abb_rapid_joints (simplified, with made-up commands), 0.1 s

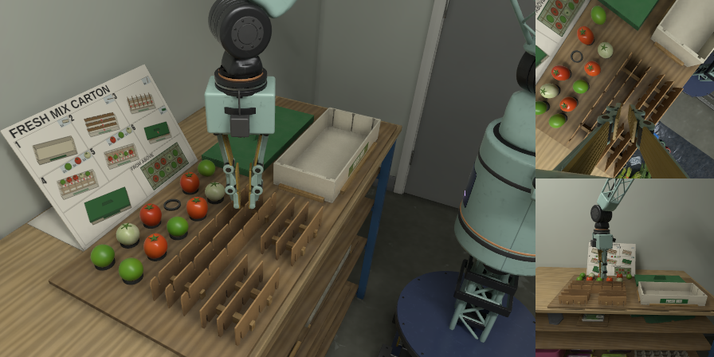R joints -49 37 101 0 43 111, 541 585 153, 0 0 -100, -88 -47 0, 18. Torso joints 147. Base. Camera 161 1184 695, 39 -72 -58, -88 -48 1
MoveAbsJ [-48.9,36.9,100.5,0.0,42.6,111.0], v10, fine, tool0;
g_MoveTo 17.8;
Set_torso [146.8];
Set_base [0.0,0.0,0.0];

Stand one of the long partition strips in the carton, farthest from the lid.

MoveAbsJ [-49.2,37.9,99.9,0.0,42.4,120.4], v80, fine, tool0;
Set_base [-0.1,0.0,0.0];
